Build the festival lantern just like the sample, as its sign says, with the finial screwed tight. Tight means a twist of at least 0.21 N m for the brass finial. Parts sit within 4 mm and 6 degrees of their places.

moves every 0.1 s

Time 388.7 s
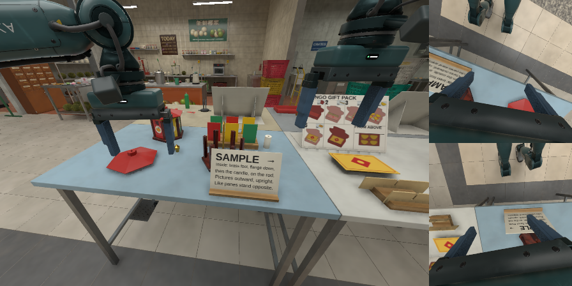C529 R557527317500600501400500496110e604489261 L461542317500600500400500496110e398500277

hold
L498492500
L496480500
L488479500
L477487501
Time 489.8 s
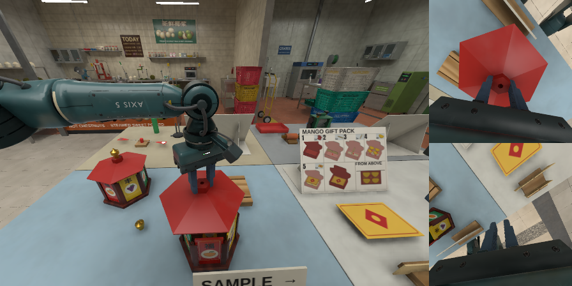C529 R602556292500600500594500466016e616498218 L494569317498600500415499447034e420514298

L514512510
L505516504
L501514501e502503502
L500510500
L500505500
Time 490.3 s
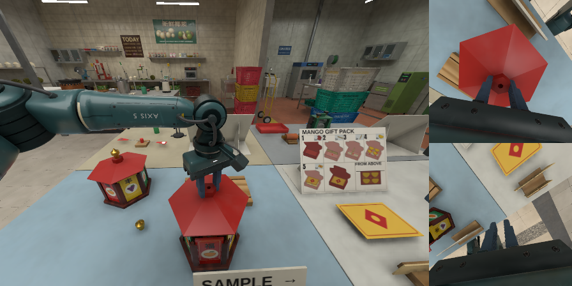C529 R602556292500600500594500466016e616498219 L496575318499600500415499447034e424516300

hold
hold
hold
L500511501
L500522501
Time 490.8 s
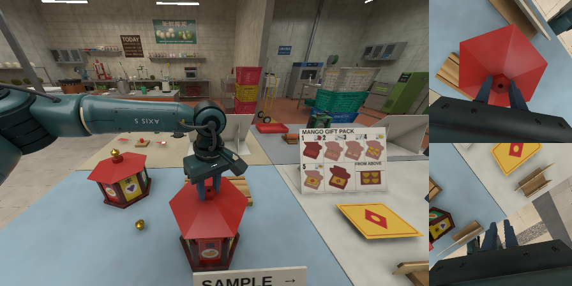C529 R602556292500600500594500466016e616498219 L496579319499600501415499447034e424518301

L500525501
L500522500
L500516500
L500510500
L500505500
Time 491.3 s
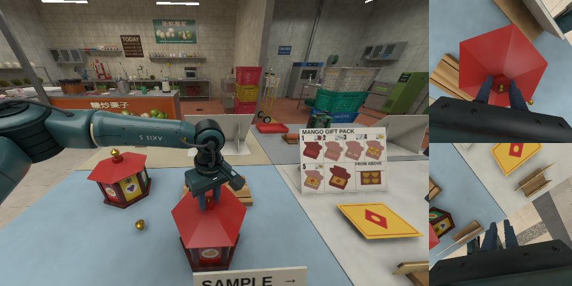C529 R602556292500600500594500466016e616498219 L496588319499600501415500447034e424523303

L500504500500500501500
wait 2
L500504500500500501512
hold
L500504500
hold
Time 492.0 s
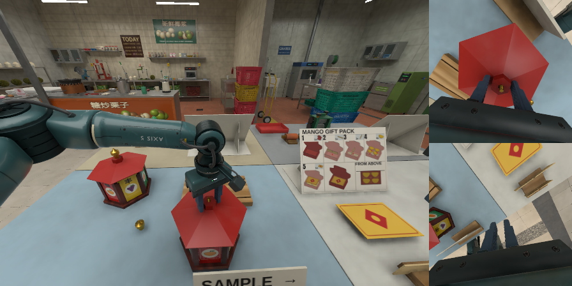C529 R602556292500600500594500466016e616498218 L496588319499600501415499447046e424523303

hold
hold
L499487500500499500500
L497473500500498500500
L490468501500493500500
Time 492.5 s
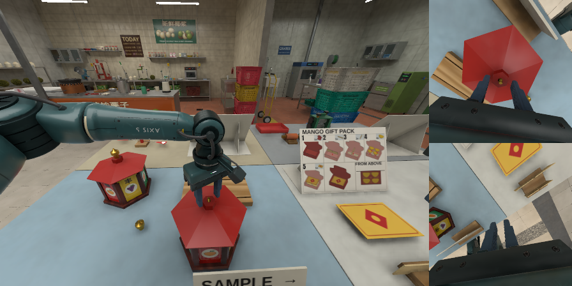C529 R602556292500600500594500466016e616498218 L495581319499600501417500445046e423520302

L480474502499486500500
L465490505500475500500e471491486
L453508507500466500500e462498484
L447522507500463500500e459507483
L446530507500462500500e460511482
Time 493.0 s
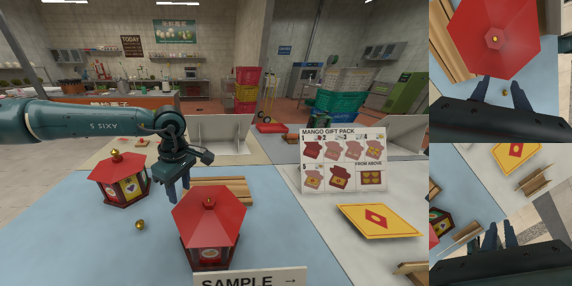C529 R602555292500600500594500466016e616498218 L476581322499600500452500412046e406518294

L449534507500464500500
L451536507500465500500
L453539506500466500500
L453539506500466500503
L454540506500467500500
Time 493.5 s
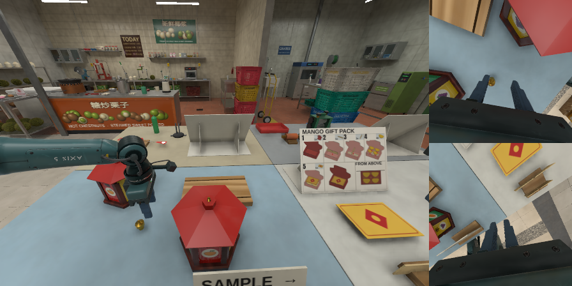C529 R602555292500600500594500466016e616498218 L446603326500600499524499403049e389528284

L457539506501469500500
L466532505501476501500
L477523504500484501500e493508494
L489512502500492500500e497502497
L496504500
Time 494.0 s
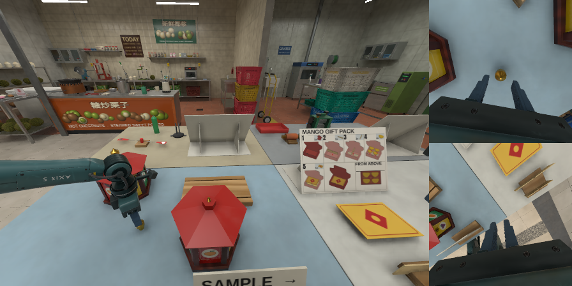C529 R602556292500600500594500466016e616497218 L433616328500600500554500416049e382535279

L500500500
hold
hold
hold
hold
L500509500500500500494
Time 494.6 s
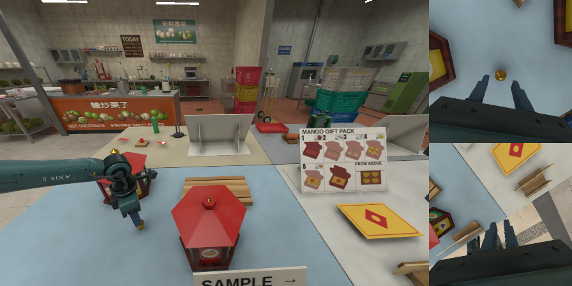C529 R602555292500600500594500466016e616498218 L433616328500600500553500415049e382535279

L500518499500500500493
L500521499
L500520499
L500519500
L500517500
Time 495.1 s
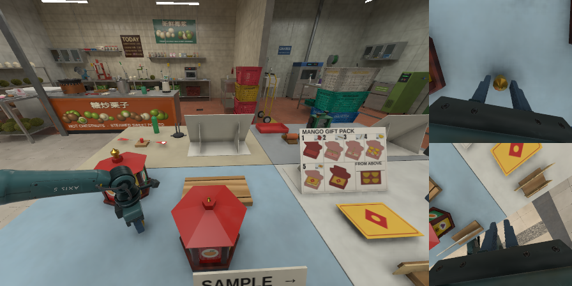C529 R602555292500600500594500466016e616498218 L433627328500600500554500416042e383539281

L500510500
hold
hold
L500500500500500500460
L500500500500500500460
L500500500500500500461
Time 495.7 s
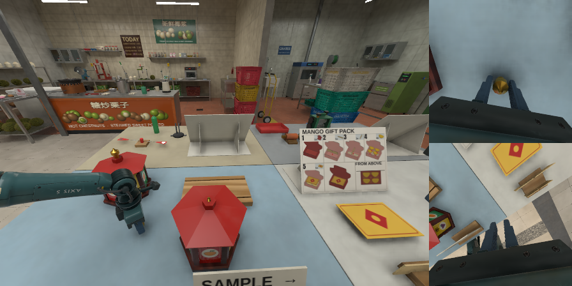C529 R602555292500600500594500466016e616498218 L433629328500600500553500416031e384540282

hold
hold
hold
L501484500500499500500
L503468500500497500500
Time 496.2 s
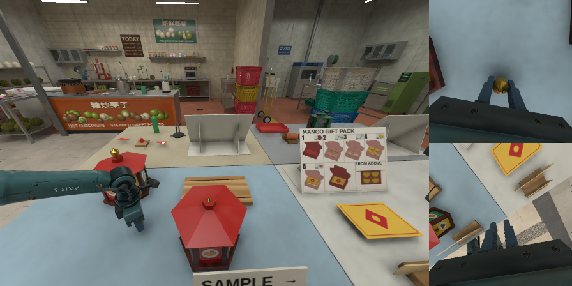C529 R602555292500600500594500466016e616498218 L434624328500600500554500416029e384539281

L512455499501489500500e500479497
L522449497500480500500e505474501
L532449495500471501500e512474507
L540452494499464501500e518475512
L543454493500461500500e523474514
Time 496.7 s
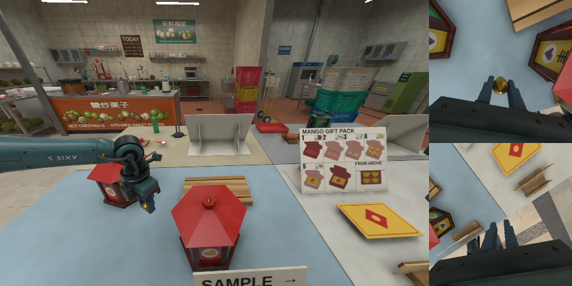C529 R602555292500600500594500466016e616498218 L449598325500600500588500452029e388526283

L544456494500460500500e526472514
L547459493500457500500e531471514
L550463493500455500500e536471514
L554466492500452499500e541470512
L555471491500450499500
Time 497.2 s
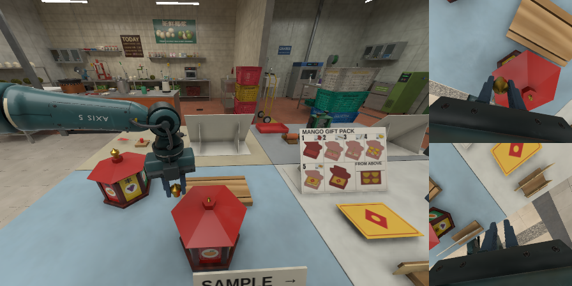C529 R602556292500600500594500466016e616497218 L476578321500600500594500534029e406511290

L556479492500449500500
L555488492500449500500
L544500493500459500500
L529509496501472500500
L514509498501486499500
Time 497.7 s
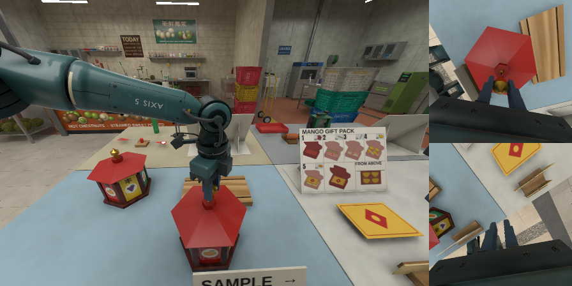C529 R602556292500600500594500466016e616498218 L498575317499600500550500587029e429502294

L504503500500496499500
hold
L500500500500500500500
L500500500
hold
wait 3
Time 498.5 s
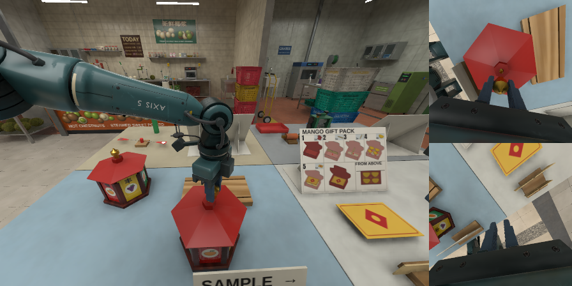C529 R602555292500600500594500466016e616498218 L500576317500600500546500589029e430502294

L496501501
L492502503
L490503504500500499500
L491503503
L496503501
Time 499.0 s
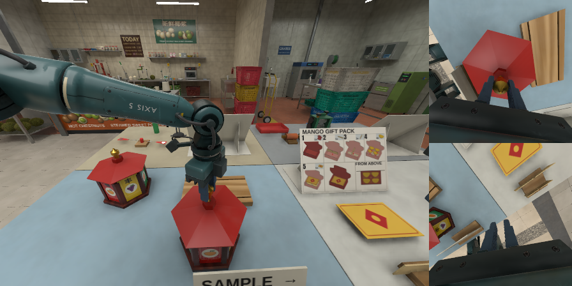C529 R602555292500600500594500466016e616498218 L496578318501600500546499589029e427503294

L500503500
L502504500
L502504500
L501503500
L500503500
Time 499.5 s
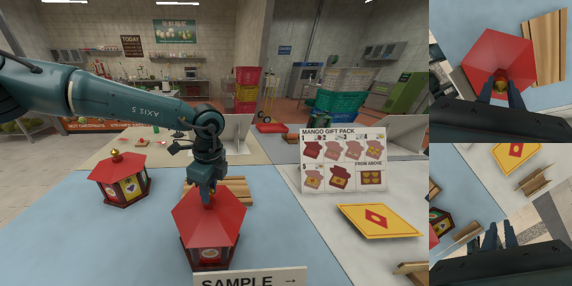C529 R602555292500600500594500466016e616498218 L496580318501600500546499589029e428503295

L499503500
L499503500
hold
hold
hold
L500502501500524500500
